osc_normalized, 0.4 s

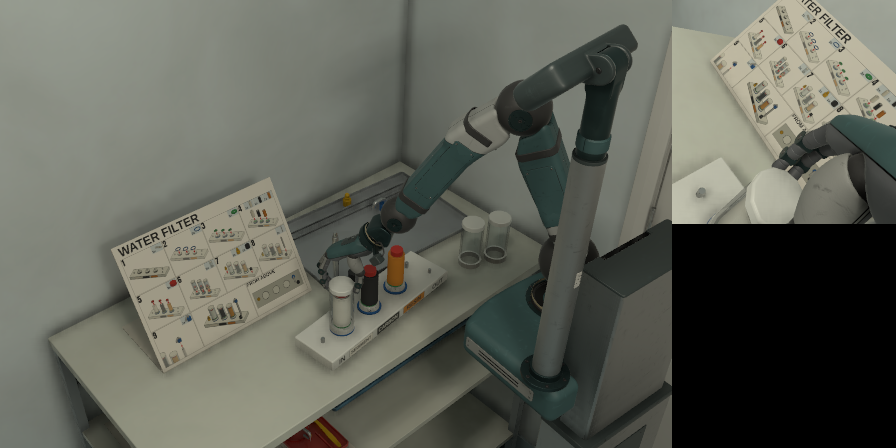R 419 291 163, -5 9 -99, 88 48 0, 50, tips 10 14 124, 25 79 126, 7 81 125. Base. Camera -697 1084 1378, 65 -46 -61, -58 -81 -1

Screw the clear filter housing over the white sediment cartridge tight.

[0.000, 0.000, 0.000, 0.000, 0.000, 0.000, -0.48, -0.054, -0.195, 0.016, 0.007, 0.150, 0.003, 0.007, 0.148, 0.015, 0.000, 0.000, 0.000]
